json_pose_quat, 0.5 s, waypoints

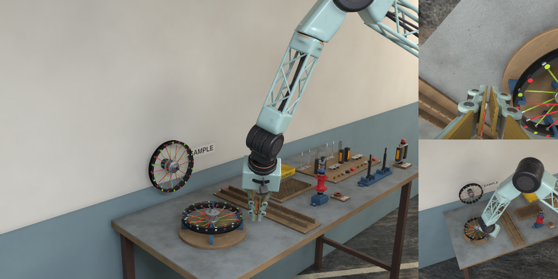R 807 -17 78, 6 -41 -91, 100 1 6, 5. Base. Camera 802 1319 733, 12 -95 -28, -99 -12 0
{"arm": {"position": [0.807, -0.017, 0.078], "rotation": [0.170, 0.692, 0.690, -0.129], "gripper": 0.005}, "base": [0.000, 0.000, 0.000]}

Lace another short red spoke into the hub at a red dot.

{"arm": {"position": [0.804, 0.124, 0.063], "rotation": [0.182, 0.552, 0.806, -0.113], "gripper": 0.000}}
